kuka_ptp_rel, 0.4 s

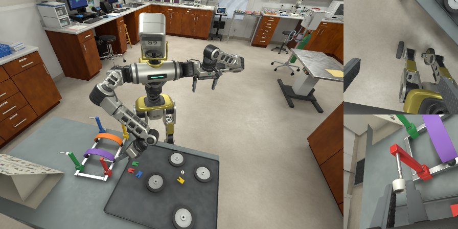R joints 105 16 -131 82 -94 103 4, 485 -266 185, -4 -80 -60, -83 36 -42, 16. L joints 117 65 -74 128 -53 113 -107, 267 241 388, 0 0 -100, 0 -100 0, 110. Torso joints 478. Base. Camera 963 -157 883, -71 22 -67, 25 97 5

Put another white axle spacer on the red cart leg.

R: PTP_REL {A1 -2.94, A2 0.14, A3 -1.31, A4 -2.51, A5 -1.92, A6 -2.51, A7 -0.52}
R: GRIP(0.0)
